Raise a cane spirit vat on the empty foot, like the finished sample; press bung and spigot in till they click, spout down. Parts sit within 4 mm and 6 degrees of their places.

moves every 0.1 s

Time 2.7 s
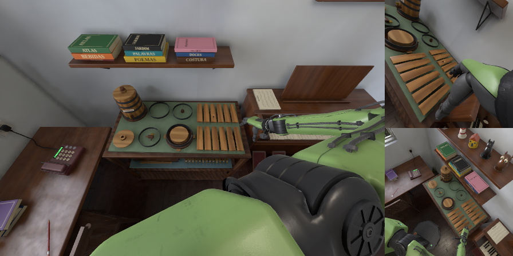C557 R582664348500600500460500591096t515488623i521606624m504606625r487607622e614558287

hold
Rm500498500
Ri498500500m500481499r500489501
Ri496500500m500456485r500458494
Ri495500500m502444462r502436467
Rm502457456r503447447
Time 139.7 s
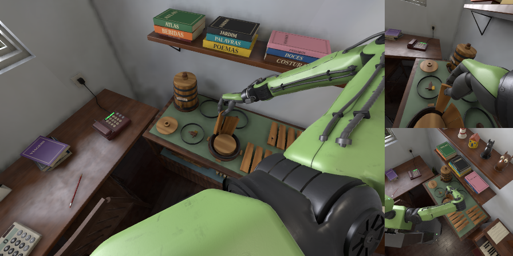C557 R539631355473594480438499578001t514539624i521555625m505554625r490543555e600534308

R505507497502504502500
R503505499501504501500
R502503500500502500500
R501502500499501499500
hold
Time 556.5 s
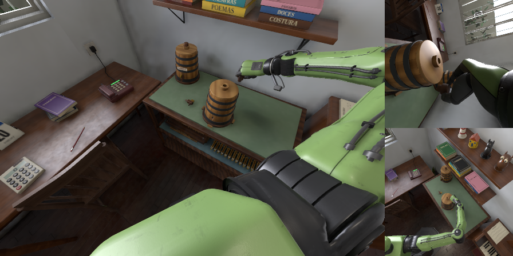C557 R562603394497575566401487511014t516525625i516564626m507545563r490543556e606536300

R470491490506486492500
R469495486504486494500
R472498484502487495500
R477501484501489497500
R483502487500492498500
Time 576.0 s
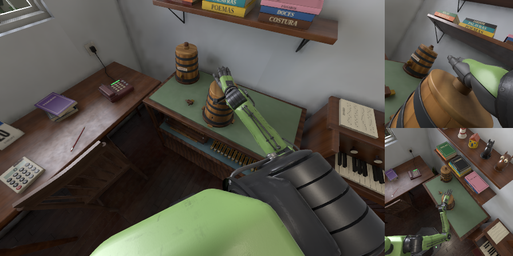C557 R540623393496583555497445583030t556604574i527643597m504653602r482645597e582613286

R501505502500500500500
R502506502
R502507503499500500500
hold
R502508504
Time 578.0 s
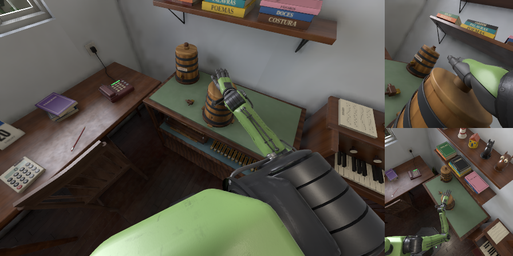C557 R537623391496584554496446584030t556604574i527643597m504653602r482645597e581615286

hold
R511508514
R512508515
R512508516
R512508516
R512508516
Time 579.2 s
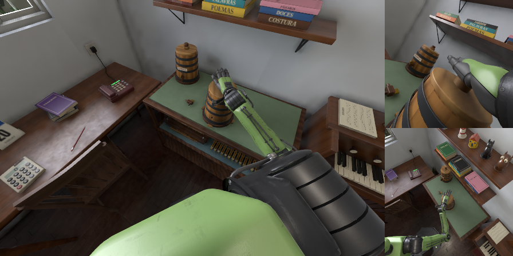C557 R538623392496584555496445584030t556604574i527643597m504653602r482645597e581614286

R509506512
R509505512
R508504511
hold
R509502512501501500500
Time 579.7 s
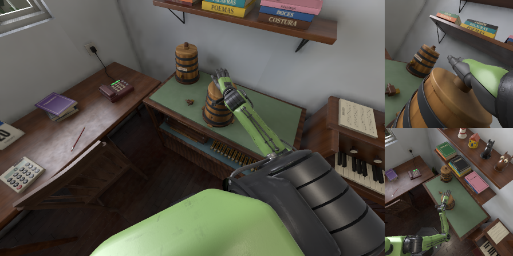C557 R537623391496584554496446584030t556604574i527643597m504653602r482645597e581614285

R509501512
R508500511
hold
hold
hold
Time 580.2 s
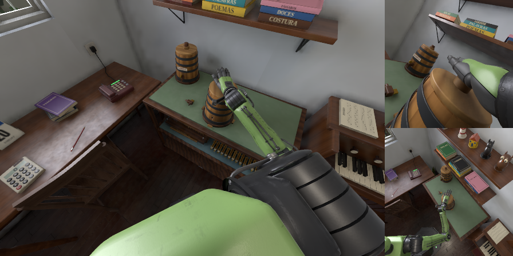C557 R539623392496584554497445584030t556604574i527643597m504653602r482645597e582614285

hold
hold
hold
hold
hold
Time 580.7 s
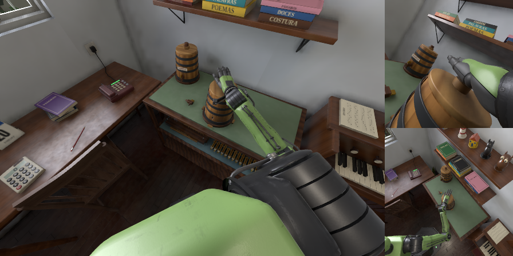C557 R540622393496583555497445583030t556604574i527643597m504653602r482645597e583613286

R502500502
R502497502
R501494502500501500500
R501490502500502500500
R501487502500503500500
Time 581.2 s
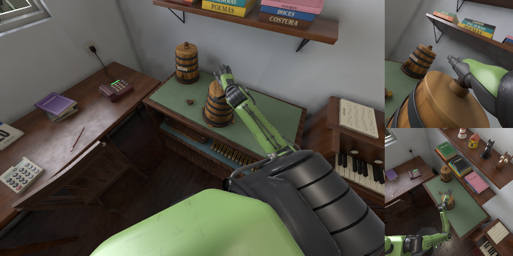C557 R540620393498583555498445583030t556604574i527643597m504653602r482645597e583612287

R502486502500503500500
R502487502500503500500
R502489502
R501491501500502500500
R501493501
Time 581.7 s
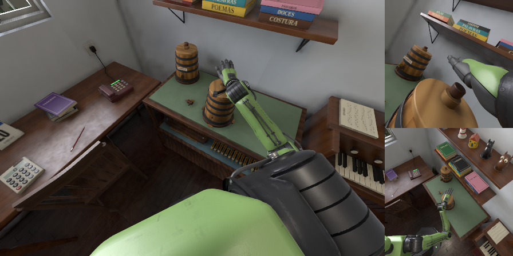C557 R541614394500583555503445583030t556604574i527643597m504653602r482645597e582611290

hold
hold
hold
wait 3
R492501500499499502500
R482503499499499504500
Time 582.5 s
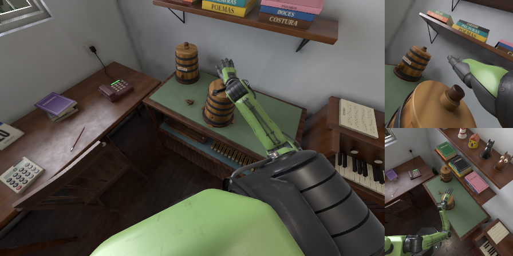C557 R540613394500583555503445583030t556604574i527643597m504653602r482645597e581612290

R472507500498498506500
R464510500498496507500
R459515501499494507500
R457519502499493507500
R461521502499494505500
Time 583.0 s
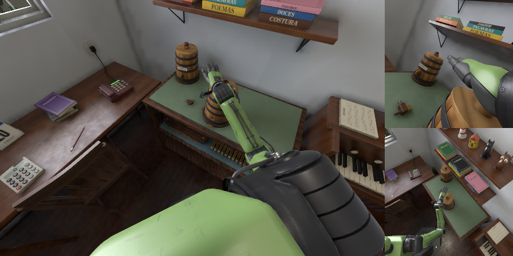C557 R520620395485584552503448585030t556604574i527643597m504653602r482645597e562621290

R468521501500494503500
R475521500500495502500
R481519499499496500500
R486515499499497499500
R491511499500498500500
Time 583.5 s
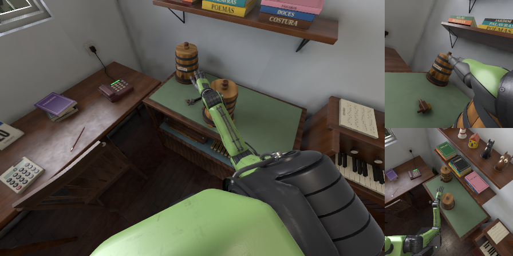C557 R507630395479584549496449586030t556604574i527643597m504653602r482645597e551625288

R496507499500499500500
hold
R499500500
hold
hold
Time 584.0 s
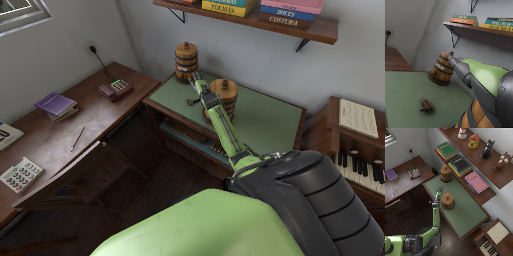C557 R506632395478584549496449586030t556604574i527643597m504653602r482645597e550626287

hold
R500498500
R500494500e500494500
R500488500e501487499
R500482499e501481499
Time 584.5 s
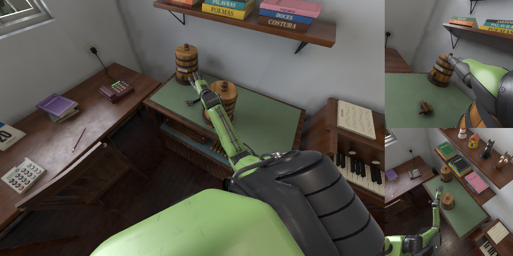C557 R506632395478584549496449586030t556604574i527643597m504653602r482645597e550627287

R500477499e501479500
R500474500e500478501
R500475500e500478501
R500477500e500479501
R500480500e500480500
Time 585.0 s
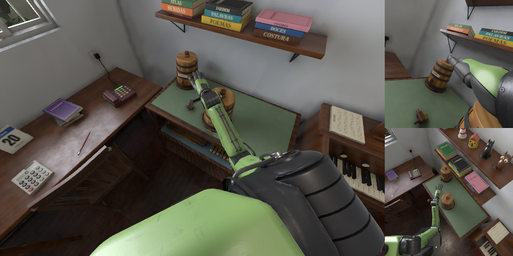C557 R506630395479584549496449586030t556604574i527643597m504653602r482645597e550627288

R500481500e500480500
R500481500e500480500
R500480500e500480500
R500480500e500480500
R500479500e500480500
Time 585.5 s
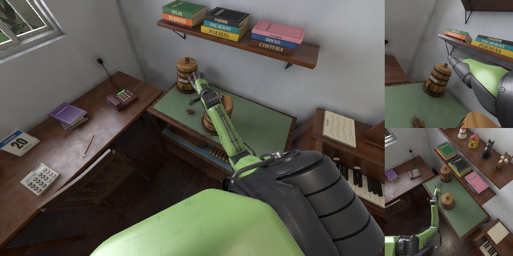C557 R506630395479584549496449586030t556604574i527643597m504653602r482645597e550627288

R500479500e500480500
R500480500e500480500
R500481500e500480499
R500482500e500480499
R500486500e500481498
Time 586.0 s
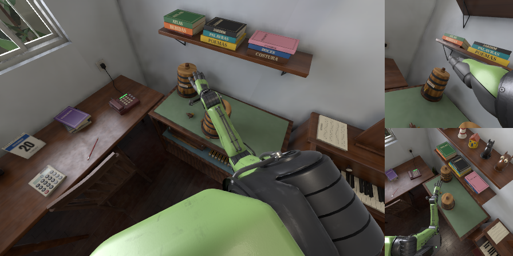C557 R506631395478584549496449586030t556604574i527643597m504653602r482645597e550627288

R500492500e500487498
hold
hold
hold
hold
hold
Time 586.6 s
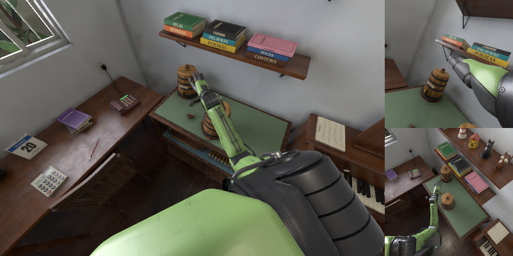C557 R506632395478584549496449586030t556604574i527643597m504653602r482645597e550626287

B500500493
B500500479
R501499500 B500500463
R502499499 B500500450
R502500499 B500500439
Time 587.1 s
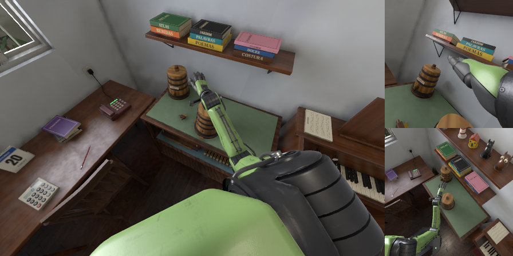C557 R506632395479584549496449586030t556604574i527643597m504653602r482645597e550626287

R501500499 B500500433
B500500433
B500500436
B500500443
B500500455
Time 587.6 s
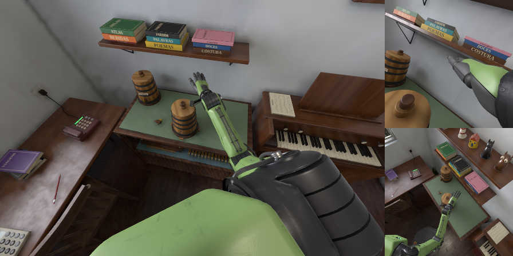C557 R506632395478584549496449586030t556604574i527643597m504653602r482645597e550626287

B500500470
B500500486
R497500501
hold
hold
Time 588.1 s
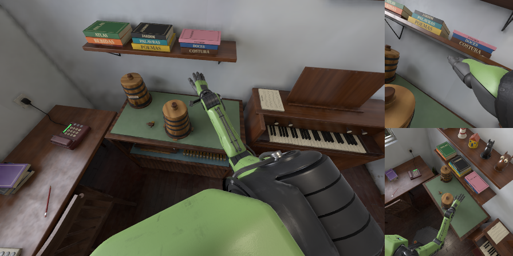C557 R506632395478584549496449586030t556604574i527643597m504653602r482645597e550626287

hold
hold
R493506500500498499500
R485512500501496498500
R476518501502494497500
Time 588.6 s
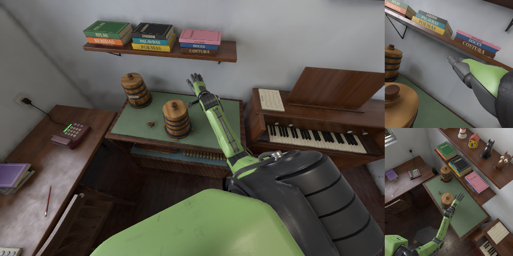C557 R503635395478584549492449585030t556604574i527643597m504653602r482645597e547626287

R468522501503492496500
R461524499503491495500
R457524498503491495500
R459522496503492496500
R464518494502493497500
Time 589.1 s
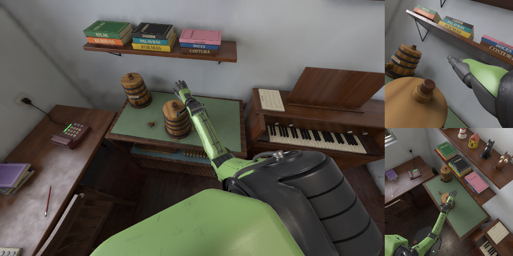C557 R483647395478584550475445580030t556604574i527643597m504653602r482645597e531627285

R470513494501495498500
R475510494501496498500
R481507495501497499500
R486504496500498500500
R492502498500499500500
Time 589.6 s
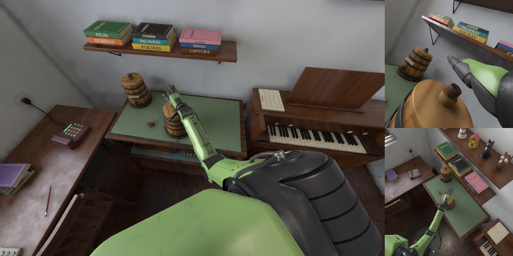C557 R470652392477584550467445577030t556604574i527643597m504653602r482645597e523627284

hold
hold
hold
hold
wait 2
R500504499
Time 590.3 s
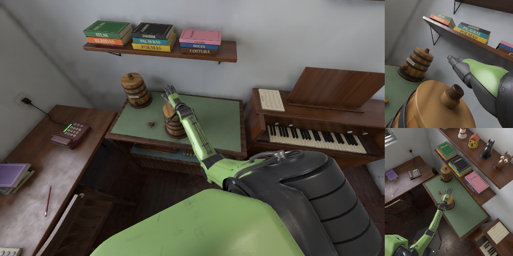C557 R470653392476583550467445577030t556604574i527643597m504653602r482645597e522627284

R500508498
R500511497
R499513496
R499513497
R500510499
